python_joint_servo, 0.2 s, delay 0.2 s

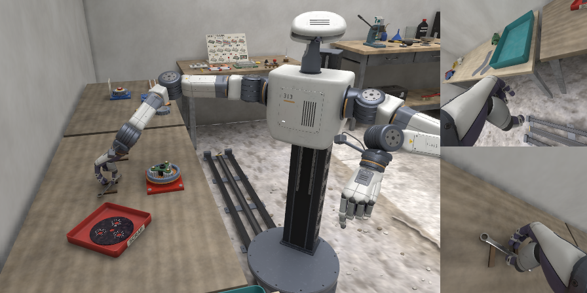R joints 94 70 -114 82 -125 69 -85, 552 -594 32, 0 0 -100, 34 -94 0, 21, tips 15 29 125, 24 65 125, 6 65 125, -10 40 66, -21 39 59. L joints 65 70 -57 125 64 -75 43, 499 270 163, 0 0 -100, -99 17 0, 32, tips 15 -14 124, 15 -79 126, 6 -43 74, -9 -40 66, -21 -39 60. Torso joints 611. Base. Camera 1263 345 705, -77 -47 -44, -52 86 -1
right.servo_j([1.648, 1.225, -1.992, 1.434, -2.181, 1.209, -1.478])
right.gripper.move(0.021)
right.move_thumb(0.015, 0.029, 0.125)
right.move_index(0.024, 0.065, 0.125)
right.move_middle(0.006, 0.065, 0.125)
right.move_ring(-0.010, 0.040, 0.066)
right.move_little(-0.021, 0.039, 0.059)
left.servo_j([1.142, 1.223, -0.988, 2.185, 1.122, -1.316, 0.752])
left.gripper.move(0.032)
left.move_thumb(0.015, -0.014, 0.124)
left.move_index(0.015, -0.079, 0.126)
left.move_middle(0.006, -0.043, 0.074)
left.move_ring(-0.009, -0.040, 0.066)
left.move_little(-0.021, -0.039, 0.060)
torso.move(0.611)
base.move(0.000, 0.000, 0.000)

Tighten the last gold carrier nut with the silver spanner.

right.servo_j([1.604, 1.205, -1.999, 1.410, -2.192, 1.170, -1.447])
right.gripper.move(0.022)
right.move_index(0.024, 0.066, 0.125)
right.move_little(-0.022, 0.039, 0.059)
left.servo_j([1.142, 1.222, -0.988, 2.185, 1.122, -1.317, 0.753])
left.move_thumb(0.015, -0.014, 0.125)
left.move_ring(-0.010, -0.040, 0.066)
